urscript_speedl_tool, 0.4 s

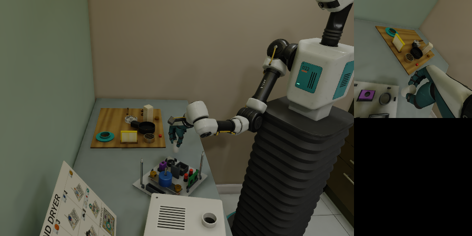R 49 668 998, 0 100 -2, -51 2 86, 19, tips 15 28 124, 24 62 125, 6 62 125, -10 43 56, -22 42 51. Base. Camera 761, 4 48 88, 100 -8 0

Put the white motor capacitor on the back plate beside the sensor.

speedl(in_tool([0.083, -0.070, 0.023, -0.02, 0.00, 0.04]), a=5)
rq_move(246)
set_thumb([0.000, 0.000, 0.000])
set_index([0.000, 0.000, 0.000])
set_middle([0.000, 0.000, 0.000])
set_ring([0.000, 0.000, 0.000])
set_little([0.000, 0.000, 0.000])
set_base([0.000, 0.000, 0.000])
